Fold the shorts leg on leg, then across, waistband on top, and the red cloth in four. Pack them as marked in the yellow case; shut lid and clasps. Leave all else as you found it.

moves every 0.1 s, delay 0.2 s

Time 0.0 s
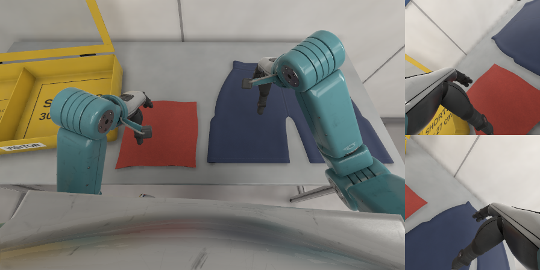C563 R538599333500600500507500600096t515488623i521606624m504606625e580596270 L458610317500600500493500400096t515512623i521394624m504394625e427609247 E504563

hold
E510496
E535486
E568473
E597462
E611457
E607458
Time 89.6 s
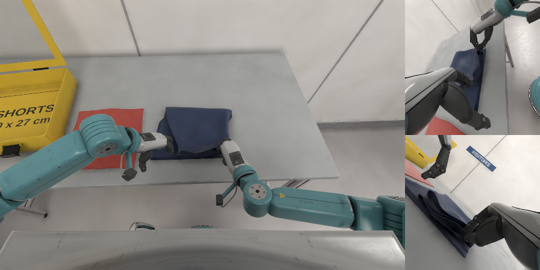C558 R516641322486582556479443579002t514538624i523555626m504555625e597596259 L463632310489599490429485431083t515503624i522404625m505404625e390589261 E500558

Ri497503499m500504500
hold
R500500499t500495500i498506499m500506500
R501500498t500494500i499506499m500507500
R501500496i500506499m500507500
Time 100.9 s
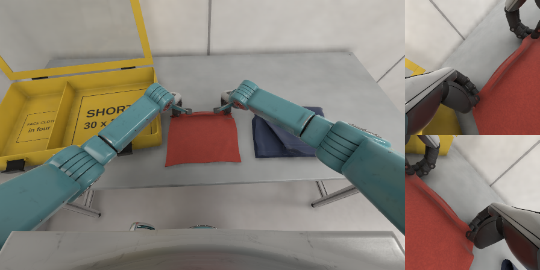C558 R523648370500600498485502599000t516544621i519560624m504556623e572582292 L474648368500600497492497400000t516455620i519442624m503444623e431592285 E500558

R504505499m501494498 Lt503478489m501507497
L497506498
Lt502477489i499520491m501508497
Ri504478492
Lt502477488i499521491
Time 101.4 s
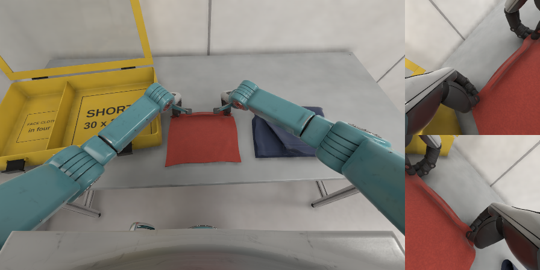C558 R523648370500600498485502599000t516543621i516560624m504555623e573582292 L474648368500600497492497400000t518456621i521442624m503445623e431592285 E500558

R502503499t502524488i502478491m500493497 L499505498t502476488m501509496
R501500499500500500500m500493497 L498501498500500500500
R501495498501500500500i498478490 L497496497501500500500i502522491
R502489497502501499500t503525487 L498490496502499500500t503476487
R501484495503500500500 L500484495503499500500t502475487i501523490m501509496
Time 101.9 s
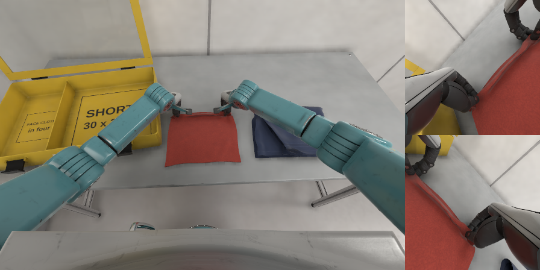C558 R524646369500600498485502599000t516543621i518558625m504553622e574582291 L473647367500600498492498400000t517455622i519442625m503445624e429593283 E500558

R500481492504500501500m501493497 L501481493504500500500
R500480490505500501500 L501480490506500500500t500474486m501506497
R501481487506500501500 L502480487507500500500i498523489
R502482484507500501500m500493497 L502482484506500500500
R502484482507500501500 L502484482506500499500m500507497
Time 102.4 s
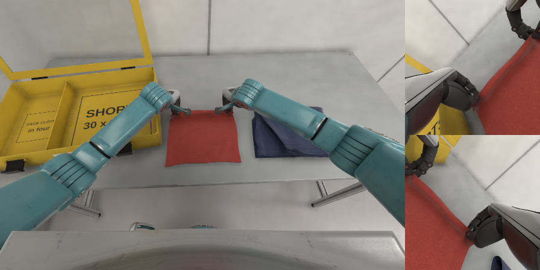C558 R524638365500600506485494599000t517543621i520558625m505553623e582582288 L474638363500600506492506400000t519456622i521442625m504449623e424596279 E500558

R501488481506500501500 L501488481507500499500i499524489
R501491480507500501500i500477490e515503488 L501492480507500500500
R501495478507500501500 L501495478507500500500t501474486
R502497477507500501500 L502497477508500500500
R501498476508500501500t503526487m500493497 L502499476508500500500
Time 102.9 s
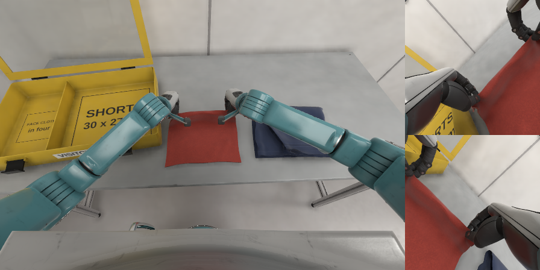C558 R525631355498598520486480597000t516543621i519558625m504553623e591585281 L474631353501598520492520402000t518456622i520443625m503449623e419600269 E500558

R501499476508500501500 L502499476508500499500e490507478
R501500476508500501500 L501499476508500499500
R502502477507500501500i501476489 L501501477507500500500
R501506478506500501500t503526486m501492496 L501506478507500500500
R502510480506500501500 L502511479506500500500
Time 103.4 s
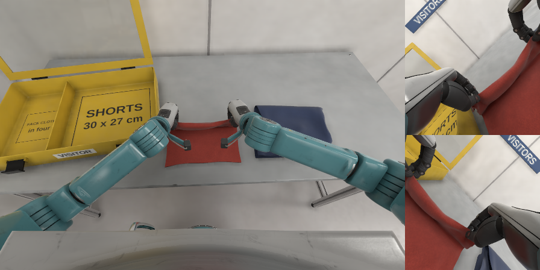C558 R525630342496594534486466593000t516544622i519558626m503553623e597590270 L475630340502594534493534406000t518456622i520443626m503449623e414604257 E500558

R501513480507500501500 L502514480506500499500t501473486
R502515481506500501500e504507482 L501515481506500499500
R502517482505500501500e503506484 L501516482506500500500
R501517484504500501500e502506485 L501517483504500500500i499525488m501507496
R501517486504500500500 L501517485503500500500
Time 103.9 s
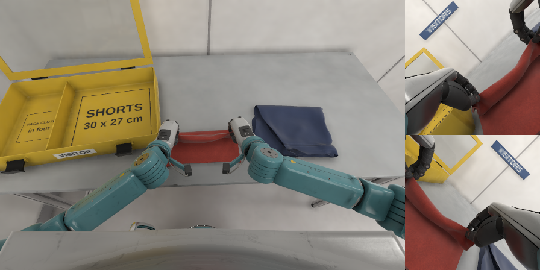C558 R526637333494590544487456589000t517544622i520558626m504553623e599594260 L476637330503589545493545411000t518455622i520442626m503449623e412607244 E500558

R501516488503500500500 L501516488503500500500
R500513491502500501500 L501513492t500473485
R500510494 L500510494501500500500
R500507496501500500500 L500507496501500500500e499500498
hold
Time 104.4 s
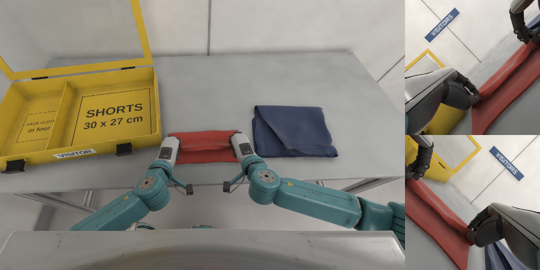C558 R526644327493587548488452587000t517544622i520558626m504553623e599597254 L476644325503587548493549413000t520455622i522442626m503450623e413608237 E500558

hold
hold
Rt502523488i500478490m501493497 L500499500t499476488i497523490m501505498
R500499500t500511496i500487495m501498499 Lt498488495i498514495m501500500
R500497499499500500500t499493501i502500499m501507501 L500498500499500500500t496508501i498500499m501490502
R501496499t499491503i502501500m500506502 L500497499t495508502i498501499m500493502
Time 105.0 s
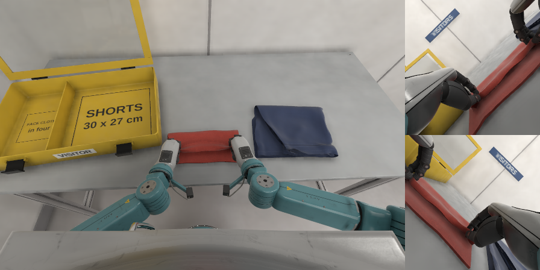C558 R526645326493587549487451586000t516544622i518558626m504553623e599597254 L476645324503587549493549413000t520455622i523442626m503450623e412607237 E500558

R501496500499500500500t498484503i501507500m500512502 L500495499499500500500t495515502i499495499m500487503
R500496500498499500500t499490502i501504500m500505501 L500495499498500500500t496510501i500497499m500494501
R499494500495498499500t500491500i501507500m500507500 L500494501495501500500t499509500i500493500m500492500
R499493501491498498500t500499500i500501500m500500499 L501492502491503501500t500501500i500498501m500499500
R498491503488497498500t500495500i500505500m500505500 L502490503488504502500t501505500i500494501m500495500
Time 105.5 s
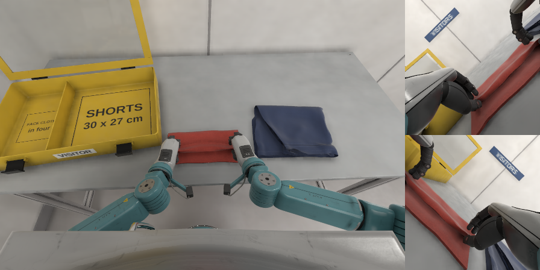C558 R526642326493589545486455588020t515529625i521564625m504564626e600596255 L476642324504589545493545411017t514470624i521438625m504437625e412607239 E500558

R497490503486496497500t500499500i500502500m500502500 L503490503485505502500t501502500i500497500m500498500
R497489503485496496500t500493500i500507500m500507500e501486525 L504489504484506502500t500507500i500492500m500492500
R496489503484496496500t500499500i500501500m500501500 L504489505485506503500t500501500i500499500m500499500
R495490504484496497500t500494500i500506500m500506500 L505490505485506503500t500506500i500495500m500494500
R494491504485496497500t500499500i500501500m500501500 L505491505484505502500t500502500i500499500m500499500
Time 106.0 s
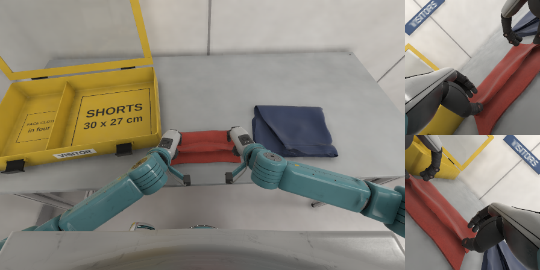C558 R525637327497598521478479595032t515523625i521570626m504570625e601590266 L478637325502598521482521404030t515476624i521430626m504430625e411605251 E500558

R495494505485496496500t500493500i500507500m500507500 L506493505484505502500t500507500i500493500m500493500e507492531
R494496505485496496500t500498500i500501500m500501500 L506496506485505502500t500502500i500498500m500499500
R494501507486496497500t500494500i500506500m500506500 L506502507486505503500t500506500i500494500m500494500
R493505507488497497500t501499500i500501500m500501500 L506506508488504503500t500502500i500499500m500499500
R495507506491498497500t501494500i500506500m500506500 L506506507491502502500t500507500i500494500m500493500
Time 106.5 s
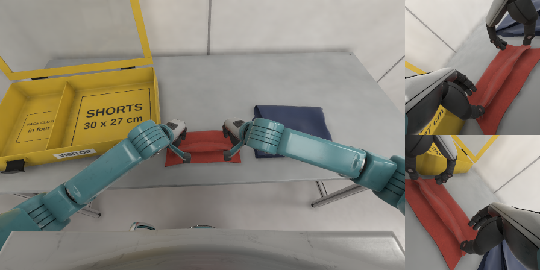C558 R522635328502600496471504596041t515519625i521575626m504575625e596585277 L480635326499600496474496404039t515480624i521426626m504426625e416601266 E500558

R496506505494498498500t500489500i500510500m500510500 L504505505494501501500t500511500i500490500m500490500
R498503503497499499500t500486500i500513500m500513500 L503503502497501501500t501514500i500486500m500486500
R499501501 L501501501
hold
Lt500502500
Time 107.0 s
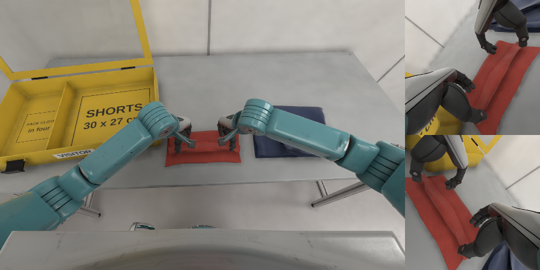C558 R521637330506599484468517593067t515506625i521588626m504588625e591584282 L482637328495598483470483406067t515494625i521412626m504412626e420600271 E500558

hold
R500503499 L499503499
R500506499499500500500 L499506499499500500500
R500510498 L499510499
R500512497498500500500 L499512498499500500500
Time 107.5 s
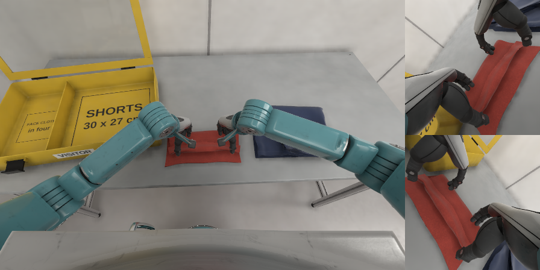C558 R520639330506598483469518593073t515502625i521590626m504591625e591584281 L482639328495598483471482406073t515497625i521409626m504409625e420600270 E500558

R500512496498500499500 L498512496498500501500
R500509495 L498510495
R500506493499501500500 L500505493499500500500
R500502491499501500500 L500502491
R500500488 L500501489
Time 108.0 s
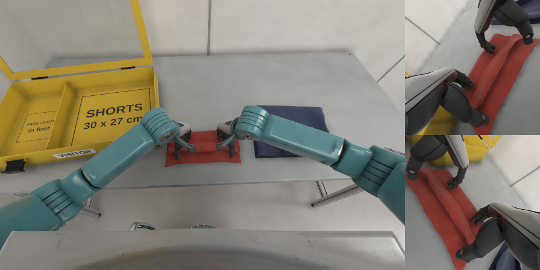C558 R520644327506598481469520593073t515502625i521590626m504591625e590586280 L481643326494598481471480407073t515497625i521409626m504409625e420601268 E500558

R500500486e505499497 L500501487
R501501485 L500500485
R501501484 L500500483
R501500484 L500500483
R500500484 L500501484
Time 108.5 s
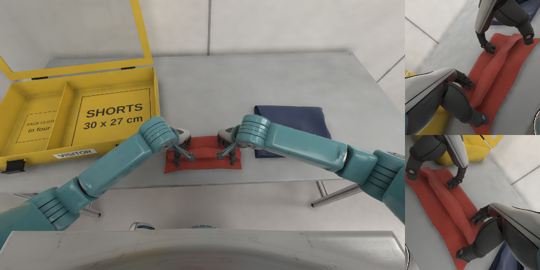C558 R520644320506598480469521593073t515502625i521591626m504591625e593587277 L481644319494598481471480407073t515497625i521409626m504409625e417603264 E500558

R500500485 L500501485
R500501484 L500501485
R500501484 L500500485m501501500
R500500485 L501500484
R501500486 L501500485
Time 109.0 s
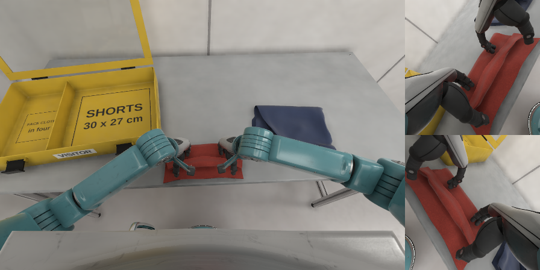C558 R520644312506598480469520593073t515502625i521591626m504591625e595589274 L481644310494598481471480407073t515497625i521409626m504409625e415604259 E500558

R501500486 L500500486i500500499
R500499487501499500500 L500500487500500500500
R501498489 L500498489501501500500
R501495490502499501500 L499494490502501499500
R501491491503498501500 L499491491503501499500i500500501m499500500
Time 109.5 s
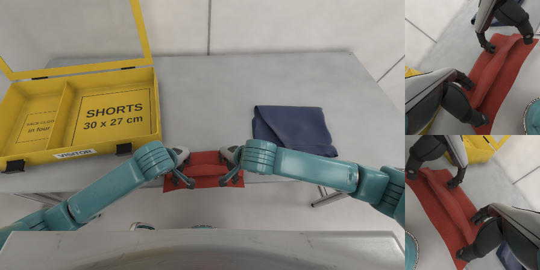C558 R521643304506598482469519593073t515502625i521591626m504591625e596590271 L481643303494598482470481407073t515497625i521409625m505410625e414605254 E500558

R501489492503498501500 L499489492503502499500
R501489494502499501500 L499489494503502499500
R501491496502499501500 L499491496
R501493497 L500493497501501500500e497498503
hold
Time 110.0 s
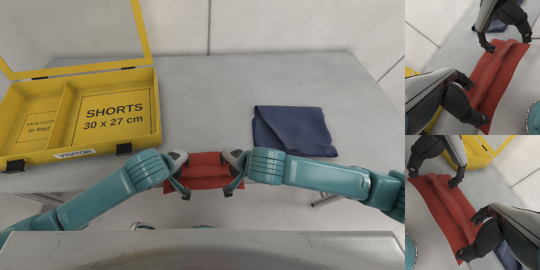C558 R521638301505599487466514593073t515502625i521591626m504591625e599589269 L481638300496599486468486406073t515497625i521409626m504410625e411605252 E500558

hold
hold
R499500502t500499500 L500500503500499500500i500499500
R498499505501500500500t500506500i500496500m500497500 L501500505501499500500t500493500i500503500m500502500
R497499508501501500500t500501500i500499500m500498500e498499505 L501500508501499500500t500498500i500501500
R497500510502502501500t500505500i500494500m500493500e497499506 L501500511501498499500t500494500i500506500m500507500
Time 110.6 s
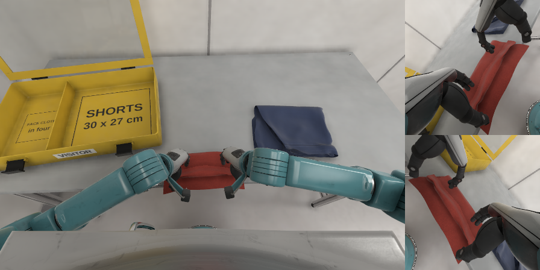C558 R521637302505599487466514593072t515503625i521590626m504590625e599589269 L481637300496599487468487406071t515496625i521409626m504410625e411604253 E500558

R496501512502502501500t500509500i500490500m500489500e496500505 L502500513502497499500t500491500i500510500m500511500
R497501513502502501500t500510500i500489500m500488500 L503500513502497499500t500489500i500510500m500512500
R497501513502502501500t500510500i500489500m500488500 L502501513502498500500t500490500i500511500m500512500
R497502512502502500500t500510500i500494500m500494500 L501502512503498500500t500490500i500512500m500506500
R496502511502502500500t500510500i500491500m500495500 L502502511503497499500t500491500i500513500m500506500
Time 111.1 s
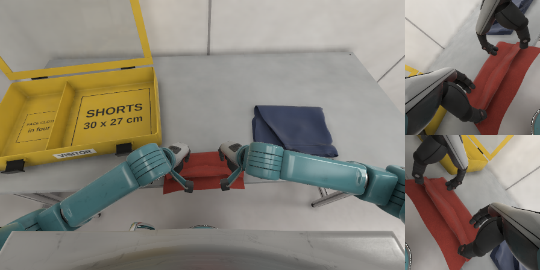C558 R519637308503599490469510594047t515515625i521577626m504576625e597589271 L482637307497599490472490405046t515484625i521422626m504424626e413604256 E500558

R497502510503502501500t500510500i500492500m500493500 L502502510502497499500t500490500i500507500m500508500
R498502509503502501500t500511500i500488500m500488500 L502503510502497499500t500489500i500507500m500512500
R498503509502503501500t500512500i500492500m500488500 L502503510502497499500t500489500i500507500m500513500
R498505508503505501500t500510500i500493500m500494500 L501505508503495499500t500495500i500507500m500506500
R498508506503507501500t500506499i500494499m500494499 L501508507504493500500t500495499i500507499m500505499
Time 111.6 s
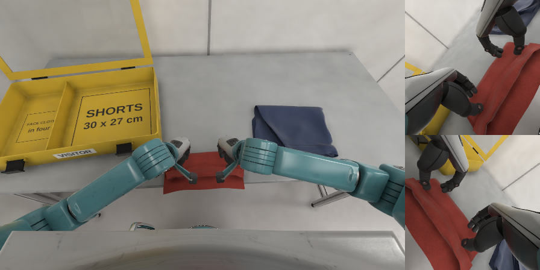C558 R518639313502600494472506596021t515528625i521564626m504564626e595590272 L483639312499600494476494403019t515470625i521435626m504436626e415605256 E500558

R499511503502506500500t500505498i500495499m500497499 L501510503503494500500t500494498i500506498m500503499
R500511502t501512496i499491497m500494498 L501511501t501486496i500509497m501506498
R500511500t500501500i500499500m500499500 L500512500t500501500i501500500m501500500
R500510500t500506498i500496498m500499499 L500511500t500496498i500503499m500502499
R500508500t501511496i500493497m500497499 L500508499t499505502i500498501m500498501
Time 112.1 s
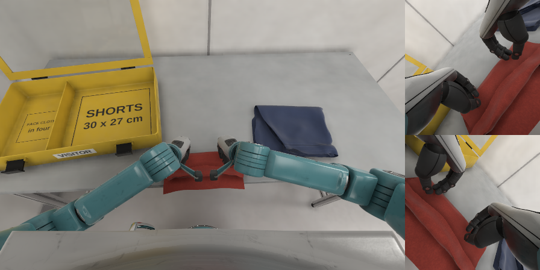C558 R517644315501600497480503598000t516542623i521554624m504555624e592593270 L484644314500600497484497401000t516458623i521446624m505445624e417606254 E500558

R500505500t500498501i500501501m500501501 L500505500t500498500i499501500m500501500
R500503500t500501500i500499500m500499500 L500503500t501492498i499504499m500503499
Rt501505498i499495498m500498499 Lt501487495i499507497m500505498
Rt501504499i499497499m500498500 Lt501492497i500505498m500503499
Rt500501500i500499500m500500501 Lt500498499i500502499m500501500
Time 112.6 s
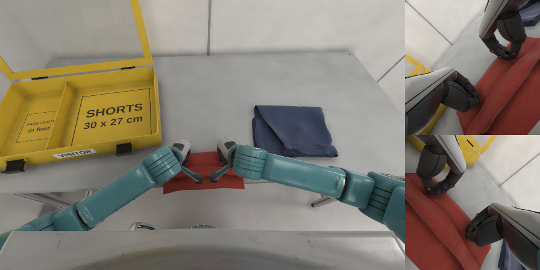C558 R517646315501600497480503598000t515542623i521554624m504554624e592593270 L484646315500600498484498401000t516457622i520447624m504446624e417606253 E500558

Rt500499501i500500501 Lt501500501i500501500m500499501
Rt500499500 Lt501501501
Rt500499500 Lt501502501i500500501m500499501
R501501500 L500501500499500500500
R501502498499500500500t501497501i500502500m500502501 L499501498498500500500t500503500i500498500m500497500
R502503496498500500500t500495501i500504500m500504500 L499502497497500500500t500505501i500496500m500495501
R502502495t500489502i500510501m500510501 L499502496t500512501i500490500m500490501
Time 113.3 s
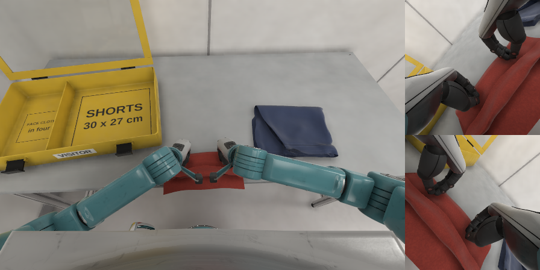C558 R517646315501600497480503598000t515541623i521553625m504554625e592593270 L484646314500600496484496401000t515458623i521446625m504447624e417606253 E500558

R502502495t500493501i500506501m500505501 L499501496t500508502i500495501m500494501
R502502496t500488501i500511501m500509501 L499501496t500512501i501490501m500489501
R502502497t500492501i500507501m500506501 L499502496i501493501m500492501
R502502496t500487500i500512500m500511500 L499502496t500513500i501488500m499487501
R502502496t500491500i501508501m500507501 L499502496t500508500i500492500m499492501
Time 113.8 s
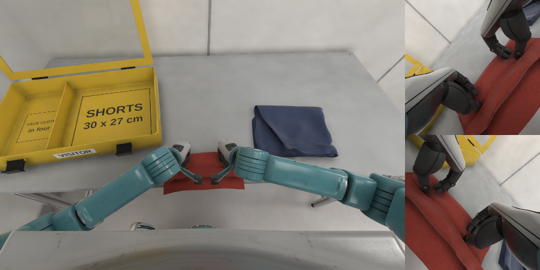C558 R518646313501600496480504598016t515531624i521562625m504563625e593593269 L483646312500600495484495401019t515470624i521437625m504437624e417607253 E500558

R502502497t501487499i501513500m500512500 L499502497t500512500i500488500m499488501
R501502497m500509501 L499501497m500490501
R501502497t500487500i500515500m500514501e501498501 L499501497t501513499i500486500m500485500
R501501497t500490500i500512500m500511501 L499502497t501509499m500489500
R501501497t500487499i500516499m500516500 L499502497t500506500i500487499m500486499
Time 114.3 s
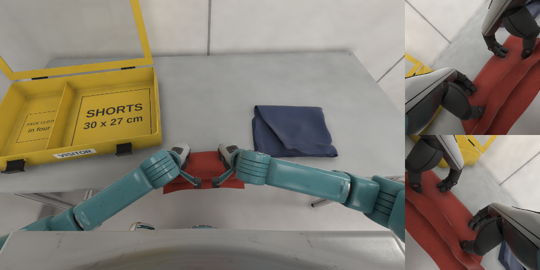C558 R519646311501600496480504598041t516518623i521573625m504574624e594593268 L483646310500600495484495401044t515483624i521425625m504425625e416607251 E500558

R501502497t500491499 L499502497i500489500m500488500
R501502497t500489499i500513499m500513499 L499501497t500502501i500489500m500488500
R501502497t500492500i499512499m500512499 L499501497t500503501i500491500m500491500
R501501497t500499501i499510499m500510499 L499502497t500505500i500492499m500492499
R501501497t500500501i500509499m500510500 L499502497t500506500i500494499m500494500
